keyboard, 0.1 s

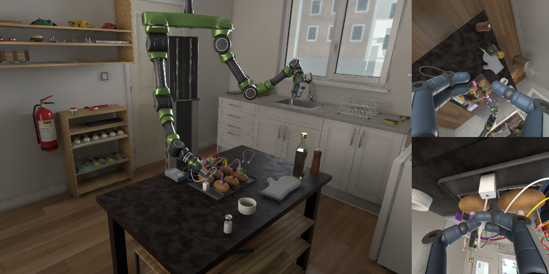R 28 693 1370, 63 75 20, -48 18 86, 0, tips 0 -7 130, 12 0 128, -12 13 132. L 600 311 1757, -7 93 -35, 10 -34 -93, 34, tips 0 27 129, 12 -25 131, -12 -25 131. Base. Camera 1549, 1 32 95, 100 -2 0

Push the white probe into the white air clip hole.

R> d1 f1 w1
